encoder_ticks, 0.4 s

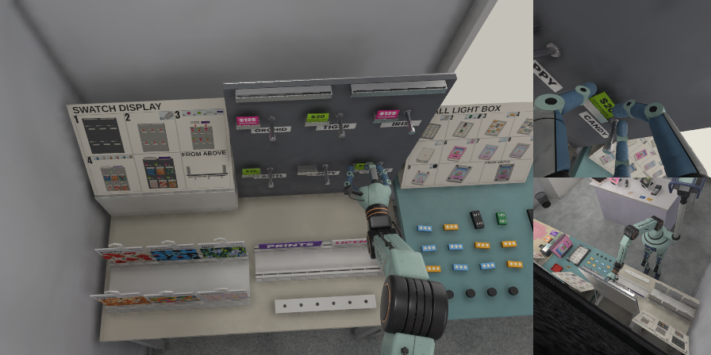R joints 12 51 94 -14 -51 68, 756 -118 274, 98 -2 -19, 8 -87 49, 50, tips 0 -49 147, -6 -3 134, -38 22 147. Torso joints 309. Base. Camera 207 200 1425, 41 -2 -91, -5 -100 0
2185,2633,3122,1888,1468,2821,50,0,-49,147,-6,-3,134,-38,22,147,309,0,0,2048

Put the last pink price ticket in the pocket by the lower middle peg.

2215,2551,3295,1862,1417,2815,51,0,-50,146,-5,-3,134,-38,22,147,309,0,0,2048
